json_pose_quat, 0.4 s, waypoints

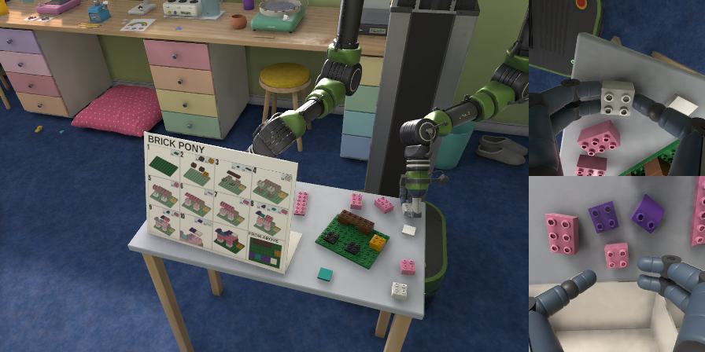R 449 -411 53, 0 0 -100, 3 100 0, 43, tips 0 -30 130, 12 29 131, -12 29 131. L 353 18 5, 0 0 -100, 97 23 0, 29, tips 0 23 130, 12 -22 131, -12 -22 131. Base. Camera 1244 -96 848, -72 -26 -65, -30 95 -5
{"right": {"position": [0.449, -0.411, 0.053], "rotation": [0.002, 0.014, 1.000, 0.002], "gripper": 0.043, "thumb": [0.000, -0.030, 0.130], "index": [0.012, 0.029, 0.131], "middle": [-0.012, 0.029, 0.131]}, "left": {"position": [0.353, 0.018, 0.005], "rotation": [0.002, -0.619, -0.786, 0.001], "gripper": 0.029, "thumb": [0.000, 0.023, 0.130], "index": [0.012, -0.022, 0.131], "middle": [-0.012, -0.022, 0.131]}, "base": [0.000, 0.000, 0.000]}

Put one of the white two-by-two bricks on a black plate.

{"right": {"position": [0.449, -0.411, 0.048], "rotation": [0.003, 0.018, 1.000, 0.001], "gripper": 0.042, "index": [0.012, 0.029, 0.130]}, "left": {"position": [0.353, 0.019, 0.005], "gripper": 0.013, "thumb": [0.000, 0.017, 0.126], "index": [0.012, -0.018, 0.129], "middle": [-0.012, -0.018, 0.129]}}
